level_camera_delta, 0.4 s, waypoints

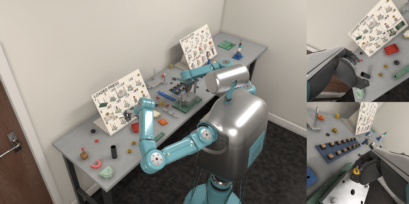R 254 1298 1681, 0 100 1, 48 0 88, 19, tips 16 30 124, 25 64 126, 6 65 126. L -107 1091 1122, 0 100 1, 76 0 -65, 63, tips 15 -7 125, 21 -85 125, 4 -86 125. Base. Camera 1388, 0 64 76, 100 0 0

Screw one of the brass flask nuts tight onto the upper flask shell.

R502501499499401500506t500497500i500503500m500501500 L500500500500500500501t500499500i500500500m500500500 B500500500
